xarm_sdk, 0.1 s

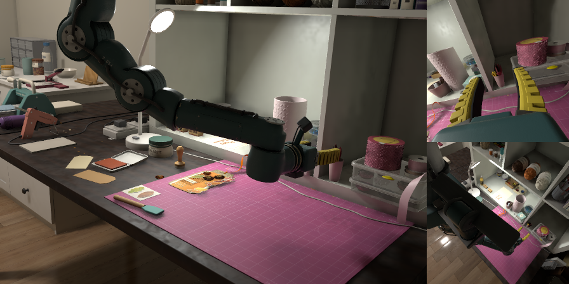R 301 402 888, -2 100 -8, 100 2 1, 60. Base. Camera 810 -514 1197, -66 69 -28, 71 70 4
arm.set_servo_cartesian([301.3, 402.1, 888.2, 174.7, -85.3, 96.1])
arm.set_gripper_position(558)
base.move(0.0, 0.0, 0.0)

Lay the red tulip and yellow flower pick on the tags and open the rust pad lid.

arm.set_servo_cartesian([298.2, 427.0, 885.2, 174.8, -85.0, 95.9])
arm.set_gripper_position(552)
base.move(-0.1, 0.0, 0.0)
